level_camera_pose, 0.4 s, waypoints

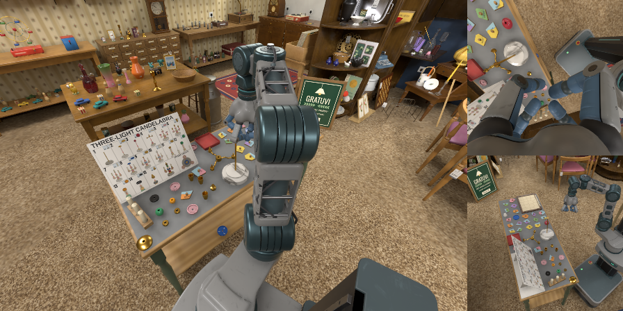R 42 429 551, 0 100 0, -52 0 -85, 15, tips 0 -12 157, 21 0 124, 0 21 124, -24 0 133. Base. Head -59 42. Camera 799, 0 68 74, 100 0 0
R510607388500600500448500415015t500500500i500500500m500500500r500500500 B500500500 E500500

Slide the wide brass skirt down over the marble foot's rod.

R510607388500600500448500414037t500475501i499500501r492500508
